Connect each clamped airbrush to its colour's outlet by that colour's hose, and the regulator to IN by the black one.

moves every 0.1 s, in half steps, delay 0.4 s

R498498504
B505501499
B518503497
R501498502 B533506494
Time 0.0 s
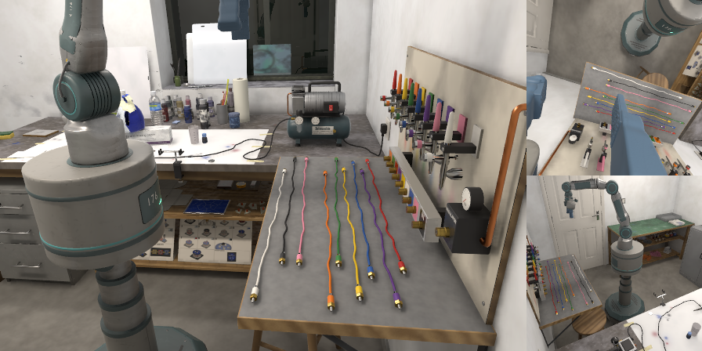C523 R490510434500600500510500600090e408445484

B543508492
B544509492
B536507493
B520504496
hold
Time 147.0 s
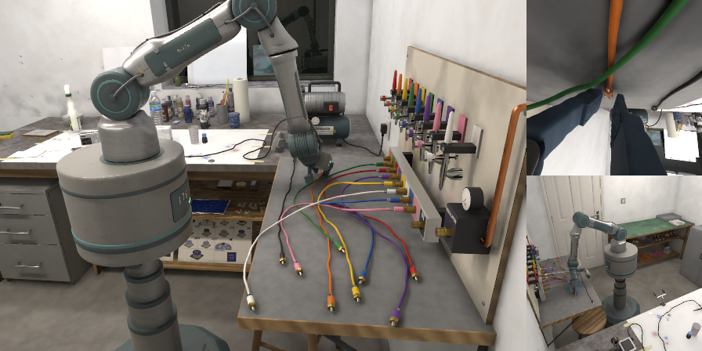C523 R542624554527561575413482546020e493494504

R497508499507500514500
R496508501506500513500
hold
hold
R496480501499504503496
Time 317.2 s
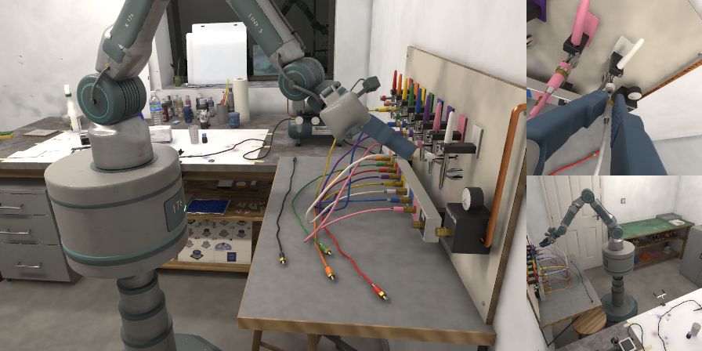C523 R569563421578551464477469408012e458460468

R507496503499490498500
R508498502
R508498502
R510496501
R510496501500500500490
R510496501
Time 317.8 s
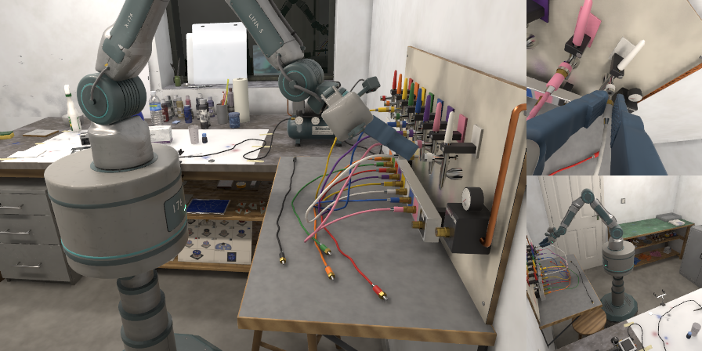C523 R570563421579550466480469407012e458460467

R512496500
R518496498
R522496497
R527494497
R531494496
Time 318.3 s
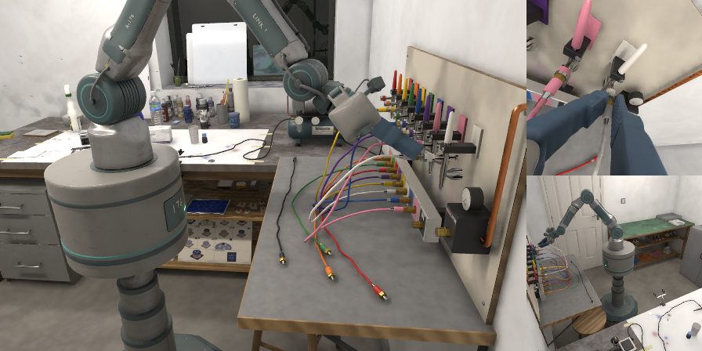C523 R572563421580551467481469407012e459461466

R534494494
R534494494
R534494494
hold
R519494497
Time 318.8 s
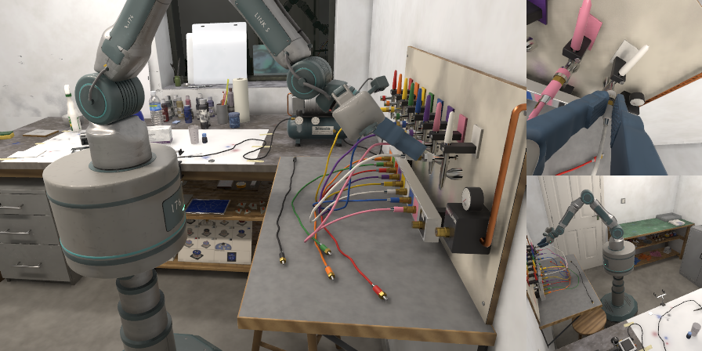C523 R573564421578553467482469407010e461462466

R508494497498500494507
R499496498
R491496501
R488496500
hold
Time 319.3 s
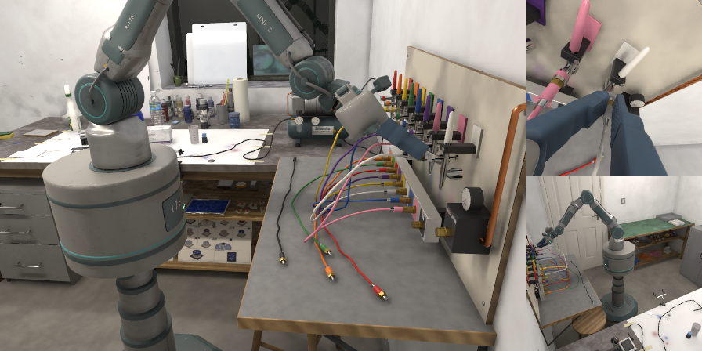C523 R574563420578553467482469407010e461463466

hold
hold
hold
R496496501500500500500
hold
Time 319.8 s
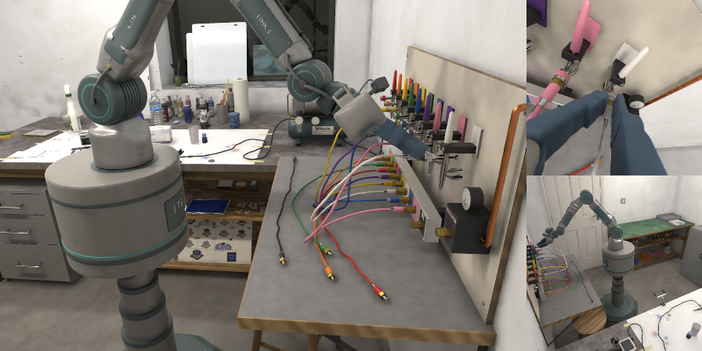C523 R574563421580550468481469407012e460462466

hold
hold
R498498501500500500500
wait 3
R498498501500500500510
hold
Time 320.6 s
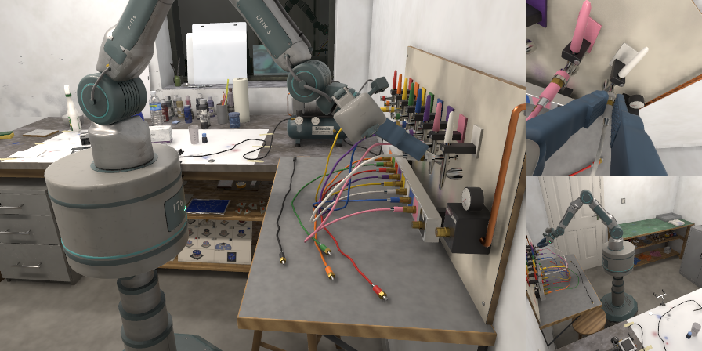C523 R574563421580550468481469407012e460462466

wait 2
R494492502
R481470500
R466448491498504501508
R450450461496510501500
R443468428494516502500
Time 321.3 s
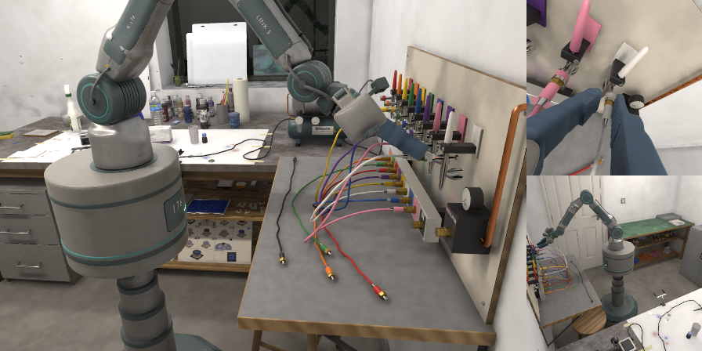C523 R574563420580550468482470407022e460462466

R437492400494522502500
R434514393494524502514
R437558412498522501500
R447596434503518501500
R459622455506514498500
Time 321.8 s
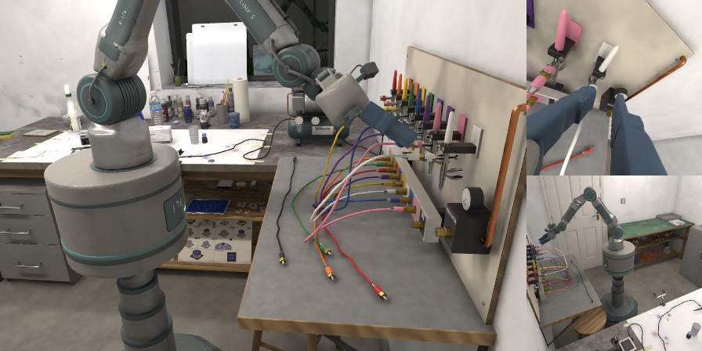C523 R565555413578550462476467409030e452457466

R466626470507512496500
R470624484508508495500
R475616495508506495500
R484600508509504496500
R490586521509502496500
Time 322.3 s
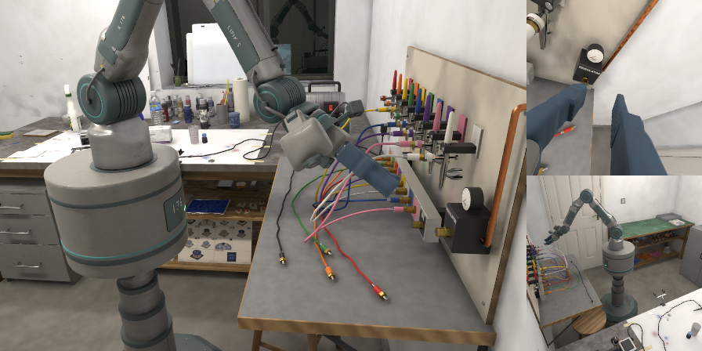C523 R551572392570551449461467414044e457464455

R496576531508500495500
R499574534508498495500
R499566532509498496500
R498552526508498497500
R498526516
